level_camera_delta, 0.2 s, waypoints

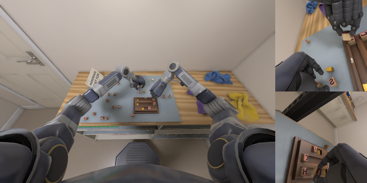R 117 567 364, -31 93 17, -48 0 -88, 8, tips 16 30 124, 16 60 126, 7 45 62, -10 43 56, -22 42 51. L 17 592 456, 0 100 0, -93 0 -37, 15, tips 15 -26 124, 15 -68 125, 6 -44 74, -10 -40 66, -21 -39 59. Base. Head 0 54. Camera 663, 0 82 58, 100 0 0

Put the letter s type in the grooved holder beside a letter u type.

R493503480492472479492t501510497i501489497m500500500r500500500l500500500 L500500500500500500499t500500500i499500500m500500500r500500500l500500500 B500500500 E500500
